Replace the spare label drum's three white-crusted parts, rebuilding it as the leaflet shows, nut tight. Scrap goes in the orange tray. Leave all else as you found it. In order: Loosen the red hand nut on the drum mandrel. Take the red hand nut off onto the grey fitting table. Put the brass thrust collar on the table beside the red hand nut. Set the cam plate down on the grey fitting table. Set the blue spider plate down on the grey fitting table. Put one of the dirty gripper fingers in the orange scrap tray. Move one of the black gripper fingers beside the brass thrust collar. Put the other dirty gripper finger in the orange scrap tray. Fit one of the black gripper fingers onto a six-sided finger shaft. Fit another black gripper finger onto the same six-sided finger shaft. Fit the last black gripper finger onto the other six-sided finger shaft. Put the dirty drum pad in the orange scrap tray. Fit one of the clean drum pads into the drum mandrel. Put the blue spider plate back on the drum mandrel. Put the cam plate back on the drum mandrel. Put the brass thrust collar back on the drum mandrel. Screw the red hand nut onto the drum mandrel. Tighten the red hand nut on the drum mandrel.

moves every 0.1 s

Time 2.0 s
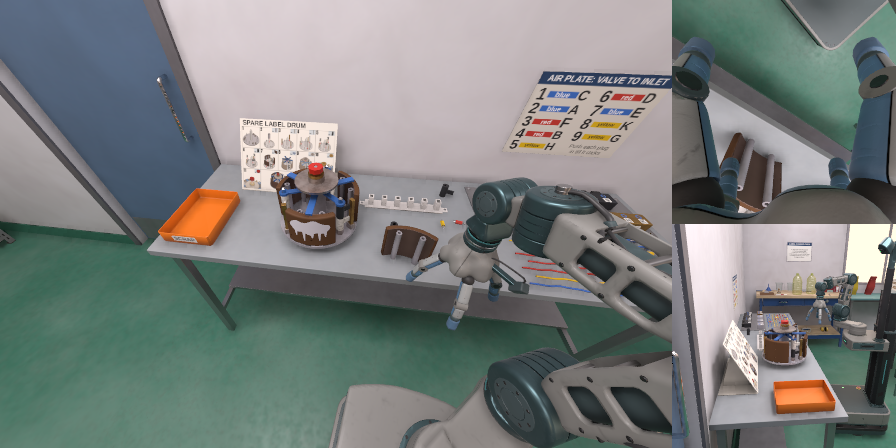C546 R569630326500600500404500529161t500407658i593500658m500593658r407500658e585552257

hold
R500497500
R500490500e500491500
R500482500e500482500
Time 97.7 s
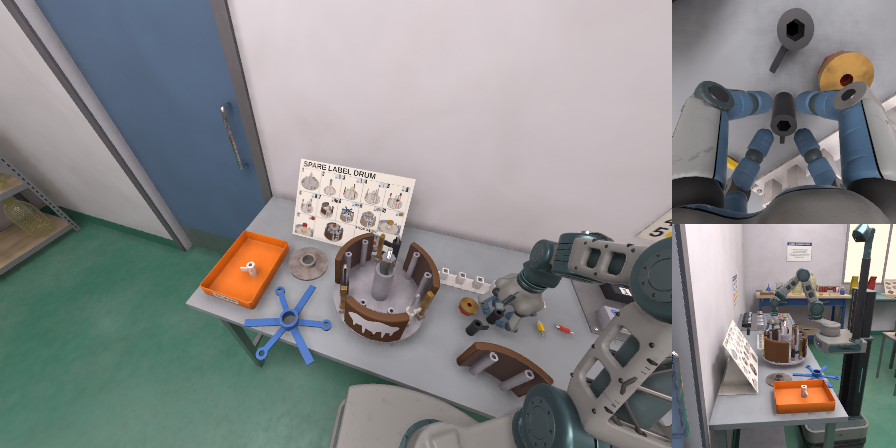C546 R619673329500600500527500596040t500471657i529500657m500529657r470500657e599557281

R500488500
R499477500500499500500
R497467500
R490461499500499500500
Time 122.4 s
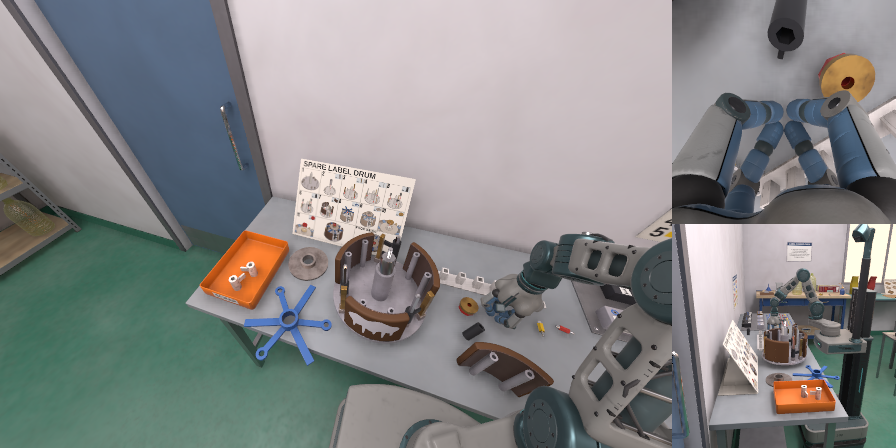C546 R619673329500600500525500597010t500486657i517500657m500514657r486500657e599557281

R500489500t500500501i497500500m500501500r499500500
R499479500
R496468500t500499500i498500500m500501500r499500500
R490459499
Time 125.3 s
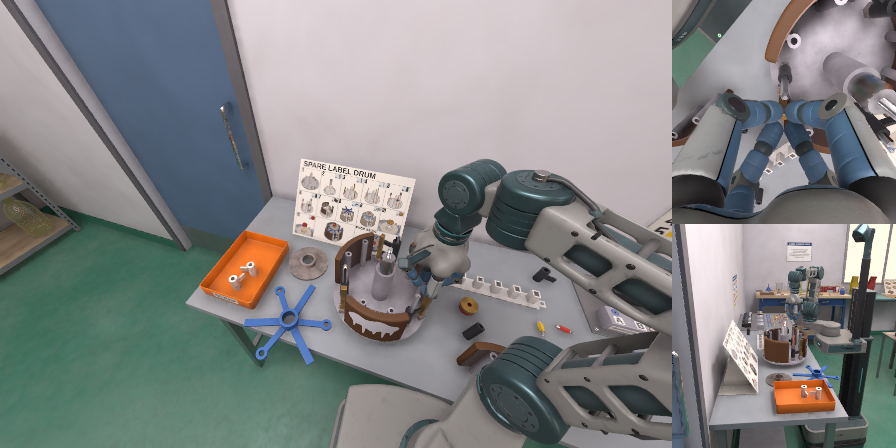C546 R551620323500600500526500597010t500485657i515500657m500514657r485500657e587552261

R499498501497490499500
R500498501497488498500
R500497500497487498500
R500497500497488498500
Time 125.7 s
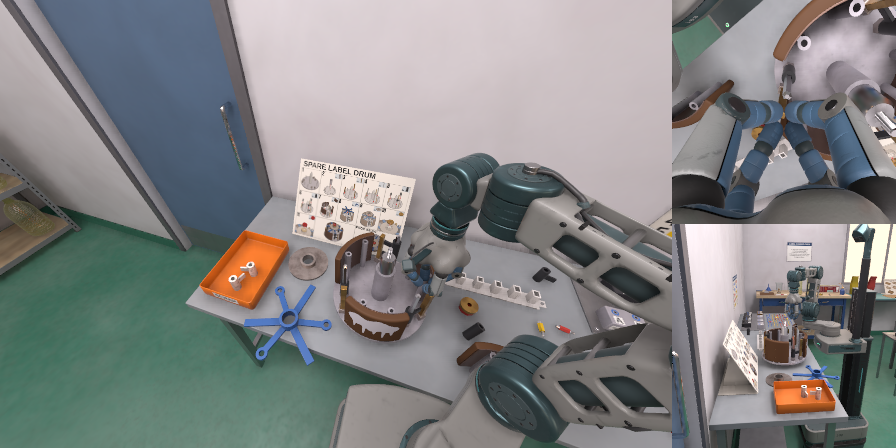C546 R551620323503600496512503599010t500485657i515500657m500514657r485500657e585552264

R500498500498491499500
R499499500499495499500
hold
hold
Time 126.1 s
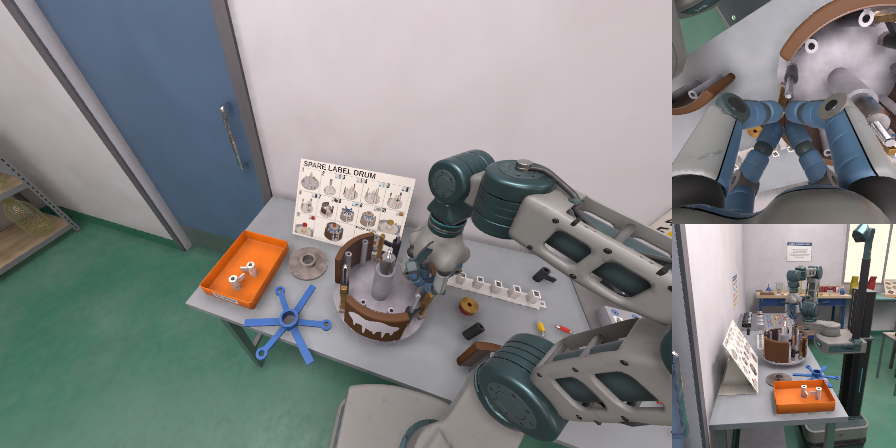C546 R551619323505600494501506600010t500485657i515500657m500514657r485500657e585552265

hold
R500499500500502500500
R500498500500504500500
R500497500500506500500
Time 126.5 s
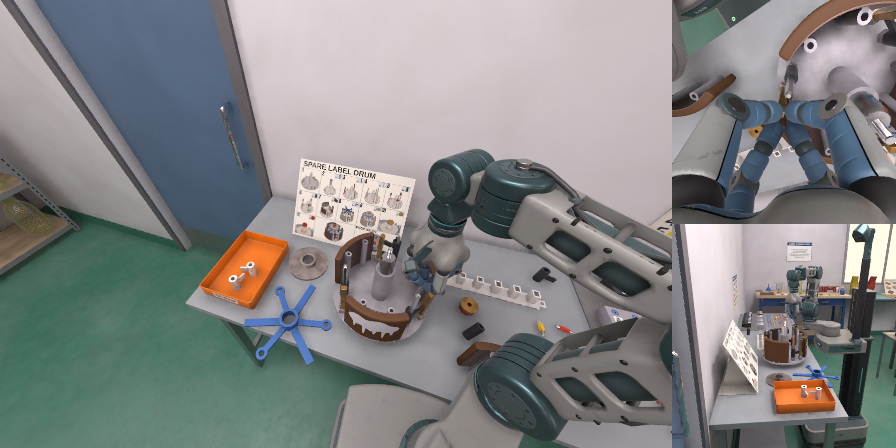C546 R551618323505600494503506600010t500485657i515500657m500514657r485500657e585552265

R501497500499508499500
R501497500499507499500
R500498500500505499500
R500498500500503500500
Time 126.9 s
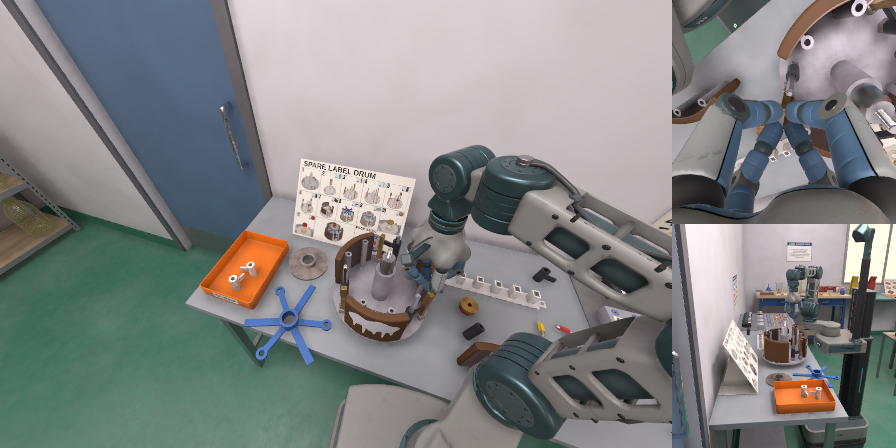C546 R551617323505600493514506599010t500485657i515500657m500514657r485500657e584552266

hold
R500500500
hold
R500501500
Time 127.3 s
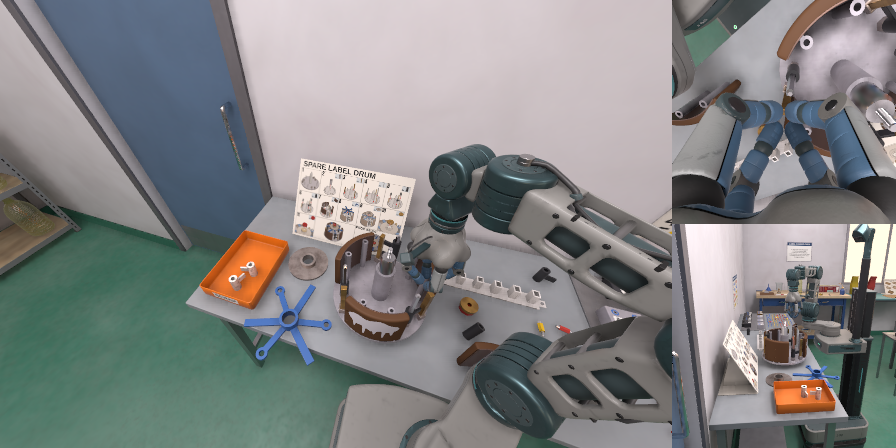C546 R551617323505600493515507599010t500485657i515500657m500514657r485500657e584552266

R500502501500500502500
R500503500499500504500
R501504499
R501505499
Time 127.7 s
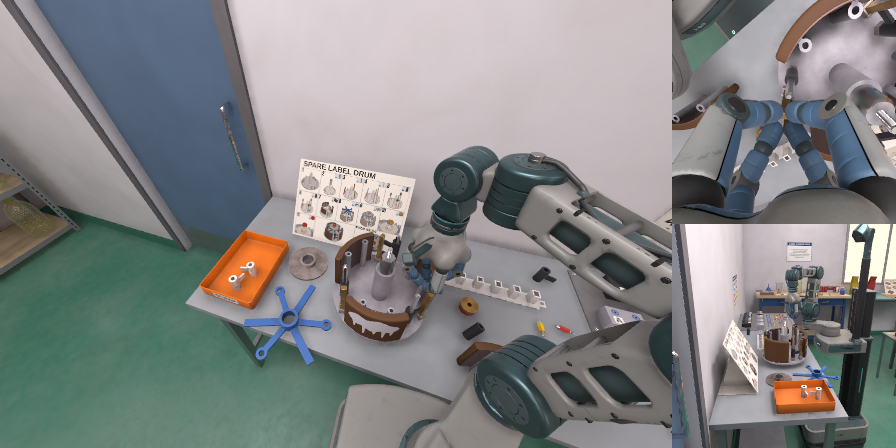C546 R551618323502600492514508599010t500485657i515500657m500514657r485500657e583552265

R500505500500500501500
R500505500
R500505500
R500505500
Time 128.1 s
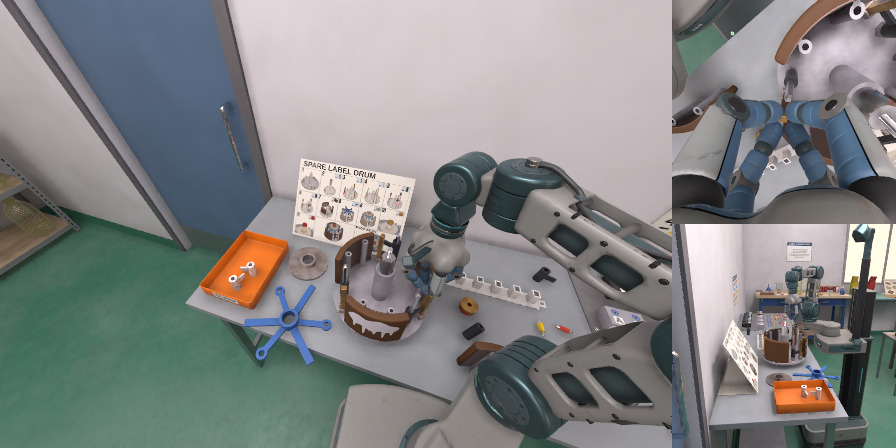C546 R551621323501600492514508599010t500485657i515500657m500514657r485500657e583552265

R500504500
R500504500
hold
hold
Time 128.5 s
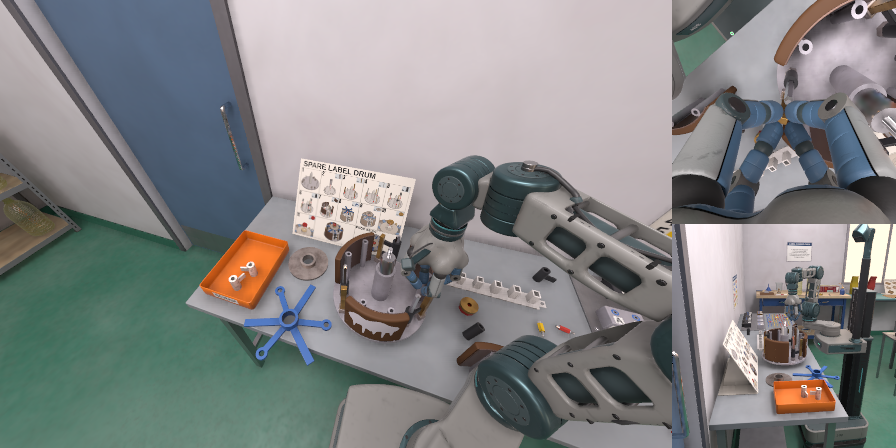C546 R551622323501600492514508599010t500485657i515500657m500514657r485500657e583552265

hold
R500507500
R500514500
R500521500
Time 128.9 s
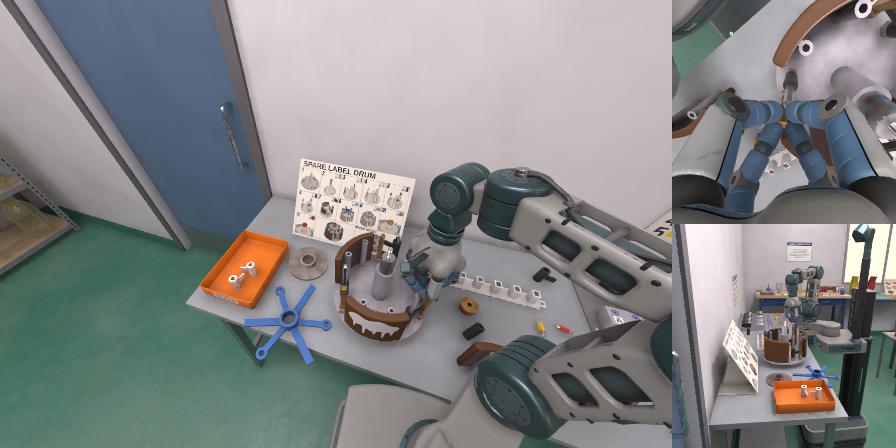C546 R551626323501600492514508599010t500485657i515500657m500514657r485500657e583551265

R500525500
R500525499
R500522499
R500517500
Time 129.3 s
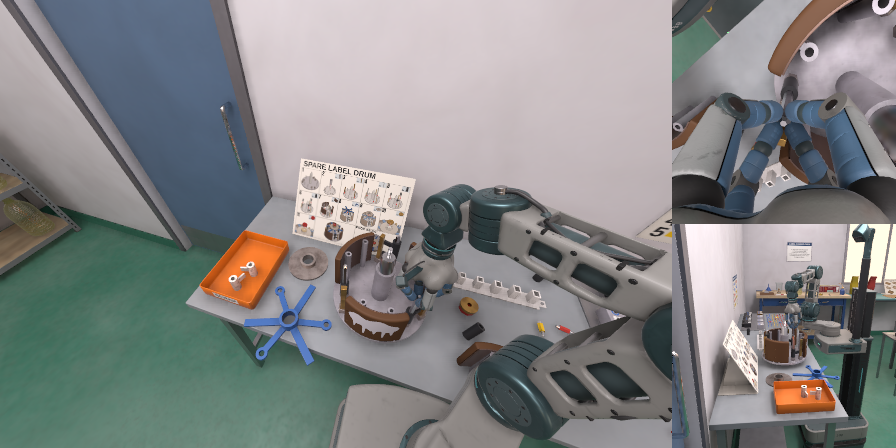C546 R551635323501600492514508599011t500485657i515500657m500515657r485500657e583551267

R500512500
R500509500r501500500
R500507500t500494500i506500500m500506500r494500500
R500505500t500485500i516500500m500517500r484500500
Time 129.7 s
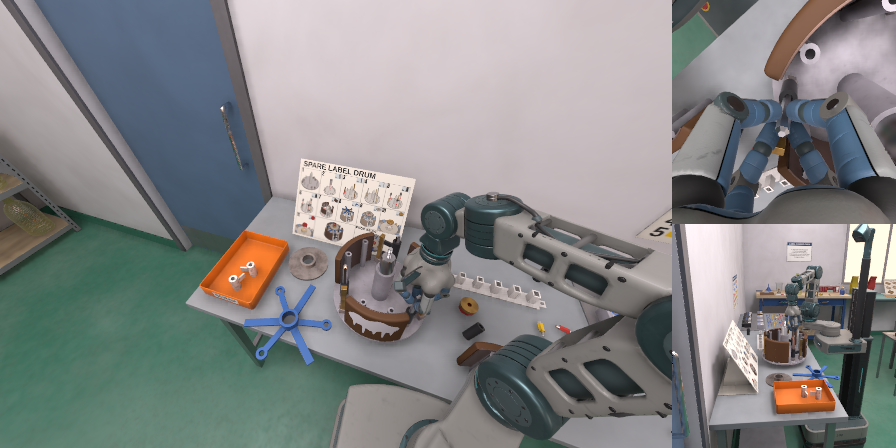C546 R551640323501600492514508599013t500484657i516500658m500516657r484500658e582551268

Rt500485500i516500500
Rt500491500i510500500m500510500r490500500
Ri503500500m500503500r497500500
hold
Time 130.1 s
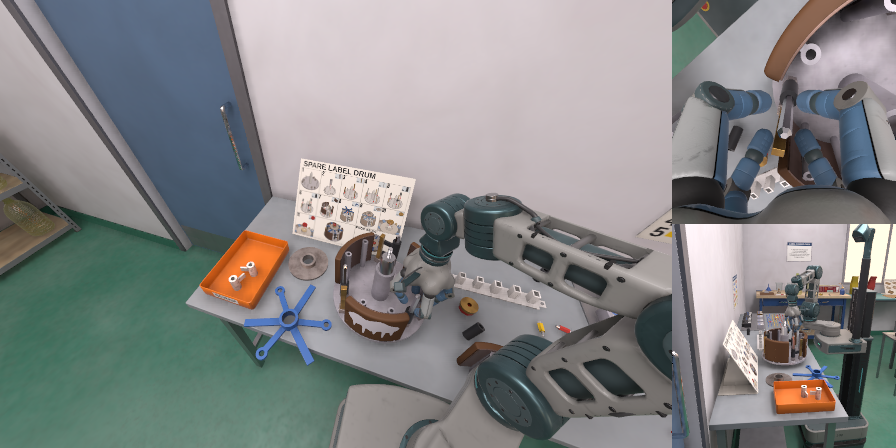C546 R551640323501600492514508599041t500470658i530500658m500530657r470500658e582551268

hold
hold
R500491500
R500482500
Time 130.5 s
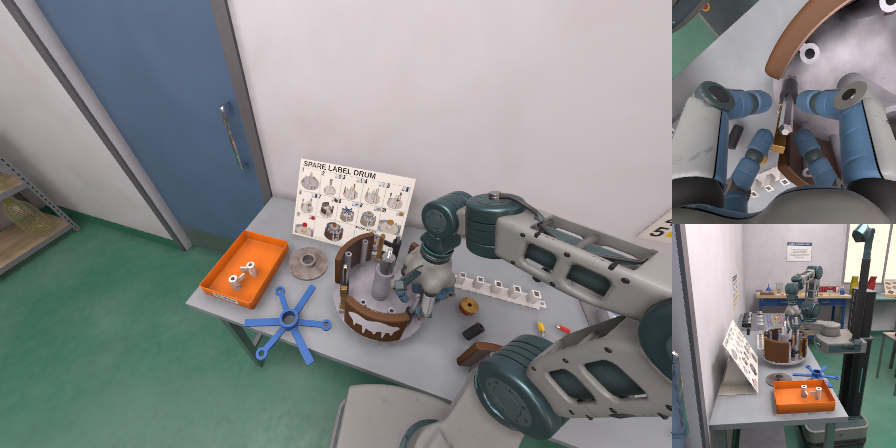C546 R551638323501600492514508599041t500470658i530500658m500530657r470500658e582551267

R500473500
R501468500t500499500i501500500
R504472500499502501500
R509482500499504502500
